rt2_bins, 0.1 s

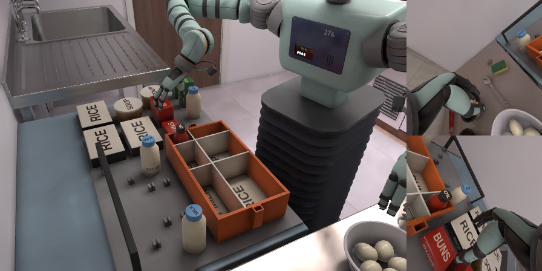R 463 -244 155, 0 -18 -98, 100 0 0, 70, tips 13 -2 104, 18 80 106, 3 80 105. L 459 402 251, 0 0 -100, -100 -9 0, 19, tips 13 -23 105, 18 -55 105, 3 -56 105. Base. Camera 937 476 649, -52 -62 -59, -77 64 0

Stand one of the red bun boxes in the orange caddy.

0 123 116 124 121 130 119 34 128 128 128 128 128 128 128 128 128 128 128 128 128 128 128 193 128 128 128 128 128 128 128 128 128 128 128 128
